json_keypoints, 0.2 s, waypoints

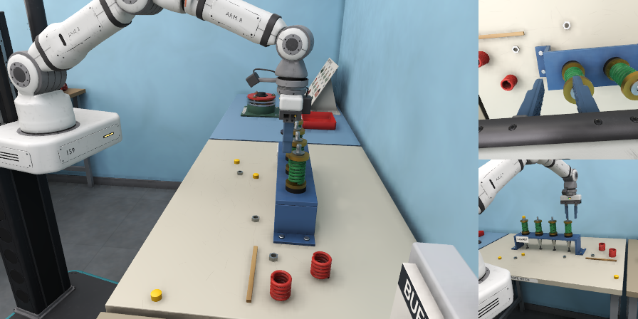R 763 32 232, -2 0 -100, -24 97 1, 39. Base. Camera 928 -724 507, -32 87 -38, 94 35 1
{"arm": {"points": [765.7, 31.5, 351.9, 770.6, 3.1, 231.8, 756.3, 60.6, 232.2]}, "base": [0.0, 0.0, 0.000]}

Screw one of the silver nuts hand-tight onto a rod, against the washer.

{"arm": {"points": [754.0, -11.5, 323.3, 761.5, -38.8, 203.0, 738.1, 15.6, 203.7]}, "base": [-0.6, 0.0, 0.000]}
